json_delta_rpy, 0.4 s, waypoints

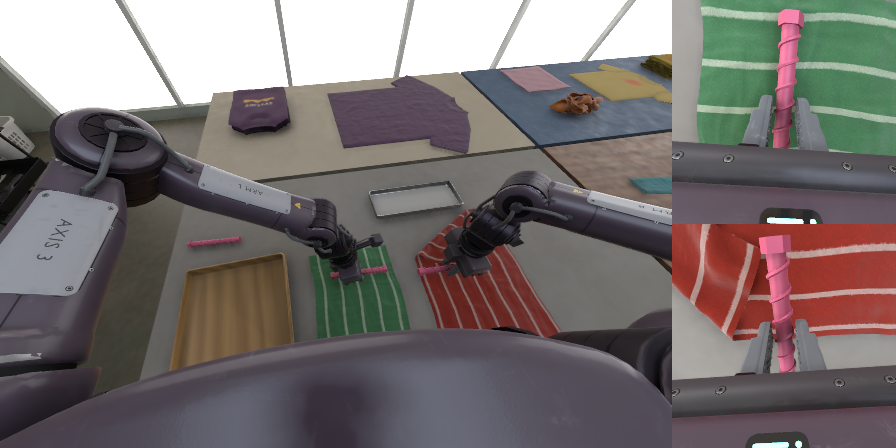R 322 -353 884, 0 0 -100, -100 -1 0, 22. L 359 -110 843, 0 -35 -94, -100 0 0, 22. Base. Head -8 56. Camera 125 -14 1459, 55 -8 -83, -14 -99 0

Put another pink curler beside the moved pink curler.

{"right": {"position": {"x": 0.1, "y": 0.4, "z": 0.2}, "grip": 0.16}, "left": {"position": {"x": 0.1, "y": 1.2, "z": -21.2}, "rotation": {"roll": 0.1, "pitch": 0.0, "yaw": 0.0}, "grip": 0.34}}
